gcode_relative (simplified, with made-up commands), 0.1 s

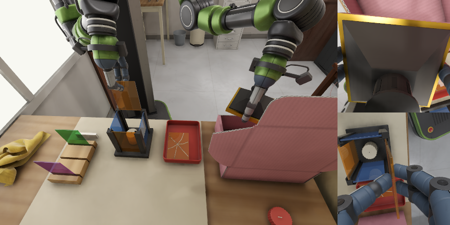R 528 -31 253, -11 4 -99, -93 34 12, 0, tips 0 -8 144, 12 6 147, -12 6 146. L 670 326 200, -1 0 -100, 64 -77 0, 107, tips 0 62 146, 12 -63 147, -12 -63 147. Base. Camera 936 15 547, -66 15 -74, 26 96 -4

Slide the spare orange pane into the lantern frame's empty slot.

T1 G91 G1 X0.1 Y0.3 Z-2.1
T2 G91 G1 X0.0 Y0.0 Z0.0 A0.0 B0.0 C0.0 S92.4
